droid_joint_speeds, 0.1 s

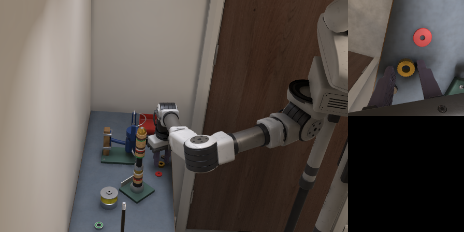R joints -41 87 107 112 100 75 -23, 669 -109 22, 0 0 -100, 76 65 0, 34. Torso joints 653. Camera 544 1287 1189, 6 -82 -56, -98 -14 10

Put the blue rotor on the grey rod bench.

[-0.05, 0.33, -0.42, 0.14, -0.46, 0.26, 0.02, 0.33, 0.001]
